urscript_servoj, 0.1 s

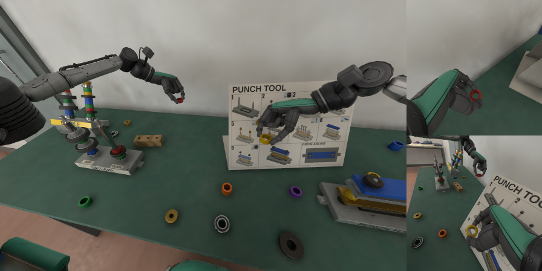R joints 99 56 -85 101 122 -59 -2, 479 -84 171, -39 32 -86, 64 77 0, 15, tips 15 25 124, 15 66 125, 6 46 63, -10 42 56, -22 42 51. L joints 109 49 -101 59 134 -58 -11, 659 253 171, -17 -47 -87, -94 35 0, 14, tips 17 -27 124, 16 -68 125, 7 -45 63, -11 -43 56, -22 -42 51. Torso joints 210. Base. Head 13 33. Camera 159 19 445, 71 19 -67, 23 -97 -4
servoj([1.7259, 0.9736, -1.4827, 1.7656, 2.1321, -1.0361, -0.0393]) # right
rq_move(214) # right
set_thumb([0.015, 0.025, 0.124]) # right
set_index([0.015, 0.066, 0.125]) # right
set_middle([0.006, 0.046, 0.063]) # right
set_ring([-0.010, 0.042, 0.056]) # right
set_little([-0.022, 0.042, 0.051]) # right
servoj([1.8949, 0.8475, -1.7687, 1.0299, 2.3337, -1.0143, -0.1943]) # left
rq_move(217) # left
set_thumb([0.017, -0.027, 0.124]) # left
set_index([0.016, -0.068, 0.125]) # left
set_middle([0.007, -0.045, 0.063]) # left
set_ring([-0.011, -0.043, 0.056]) # left
set_little([-0.022, -0.042, 0.051]) # left
set_torso([0.210])
set_base([0.000, 0.000, 0.0000])
set_head([0.2309, 0.5783])

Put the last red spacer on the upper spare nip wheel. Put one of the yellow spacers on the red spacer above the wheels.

servoj([1.7280, 0.9718, -1.4835, 1.7679, 2.1293, -1.0353, -0.0346]) # right
rq_move(254) # right
set_thumb([0.016, 0.042, 0.120]) # right
set_index([0.017, 0.051, 0.120]) # right
set_middle([0.006, 0.045, 0.063]) # right
set_ring([-0.010, 0.043, 0.056]) # right
set_little([-0.022, 0.042, 0.050]) # right
servoj([1.8940, 0.8506, -1.7676, 1.0309, 2.3352, -1.0149, -0.1966]) # left
rq_move(255) # left
set_thumb([0.018, -0.043, 0.120]) # left
set_index([0.018, -0.053, 0.121]) # left
set_middle([0.007, -0.044, 0.063]) # left
set_ring([-0.011, -0.043, 0.055]) # left
set_little([-0.022, -0.041, 0.051]) # left
set_base([-0.015, 0.040, -0.0001])
